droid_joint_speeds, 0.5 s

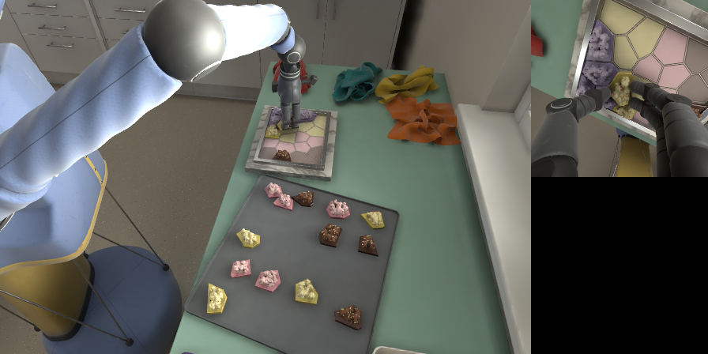R joints 124 2 -121 90 -48 34 -90, 761 208 75, -1 17 -98, 9 -98 -17, 31, tips 0 -27 177, 15 26 178, -15 27 178. Torso joints 465. Base. Camera 635 -766 835, 3 69 -73, 100 -8 -3

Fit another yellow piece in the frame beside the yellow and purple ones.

[-0.04, 0.02, 0.00, 0.03, 0.03, -0.08, 0.01, 0.90, 0.000, -0.007, 0.004, 0.000, 0.007, 0.003, 0.000, 0.004, 0.002, 0.000, 0.000, 0.000, 0.002]
